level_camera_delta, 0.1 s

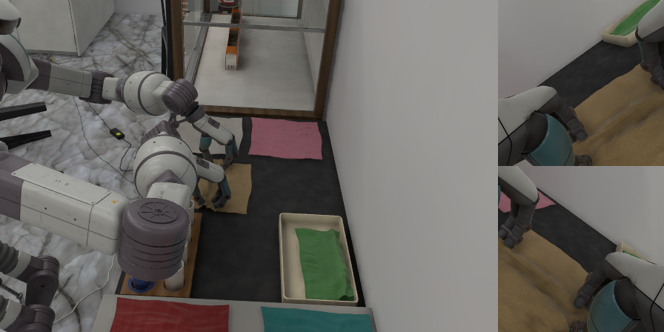R -72 906 1081, 3 100 0, 100 -3 5, 19, tips 22 37 153, 30 76 154, 6 77 154. L -54 906 1269, 3 100 -1, -100 3 9, 19, tips 22 -37 152, 29 -77 155, 6 -77 155. Base. Camera 927, 3 58 81, 100 -5 0

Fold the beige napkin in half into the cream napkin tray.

R499499500500500500502t500498501i500500500m500500499 L499499500500500500501t500502501i500501500m500500500 B500500500
